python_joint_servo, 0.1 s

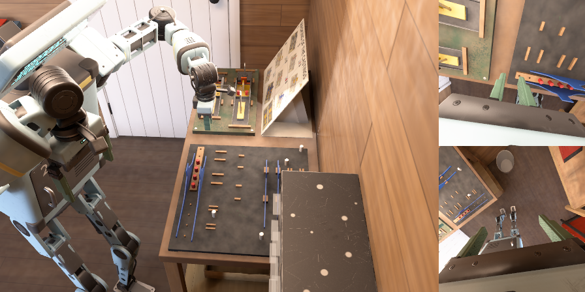R joints 139 33 -83 89 -57 115 -115, 396 -171 491, 0 0 -100, 0 -100 0, 110. L joints 64 89 -61 127 -96 82 59, 315 421 118, 0 0 -100, 36 -93 0, 26. Torso joints 495. Base. Camera 919 -540 1124, -36 61 -70, 88 47 -5
right.servo_j([2.430, 0.575, -1.455, 1.556, -1.002, 2.001, -2.000])
right.gripper.move(0.110)
left.servo_j([1.115, 1.556, -1.058, 2.208, -1.677, 1.438, 1.026])
left.gripper.move(0.026)
torso.move(0.495)
base.move(0.000, 0.000, 0.000)

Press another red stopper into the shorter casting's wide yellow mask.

right.servo_j([2.428, 0.576, -1.456, 1.557, -1.002, 2.000, -2.001])
left.servo_j([1.187, 1.424, -1.132, 2.271, -1.736, 1.495, 1.202])
